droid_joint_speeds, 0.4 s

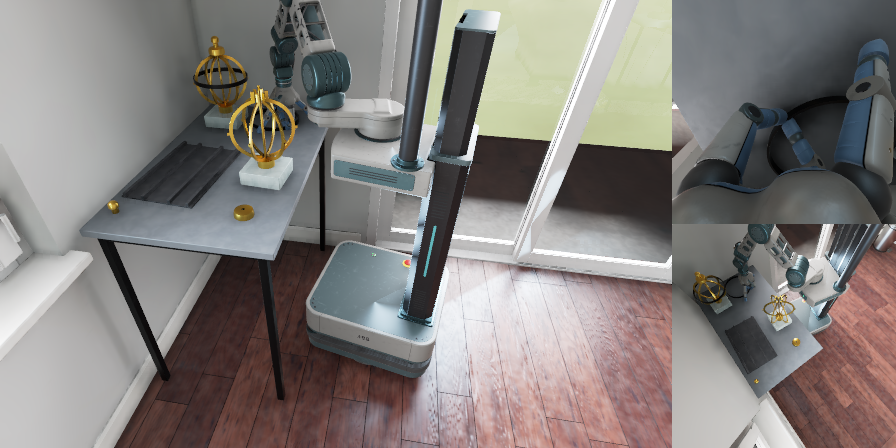R joints -18 61 36 114 0 29 -7, 477 -195 776, 0 0 -100, 81 -59 0, 0, tips 0 -7 156, 114 0 146, 0 8 156, -113 0 146. Torso joints 568. Base. Camera -201 1129 1457, 26 -74 -62, -94 -34 2

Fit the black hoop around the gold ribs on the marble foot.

[0.00, 0.00, -0.06, 0.01, 0.00, 0.05, 0.00, 1.00, 0.000, 0.000, 0.000, -0.020, 0.000, 0.012, 0.000, 0.000, 0.000, 0.020, 0.000, 0.012, 0.001, 0.000, 0.000, 0.000]
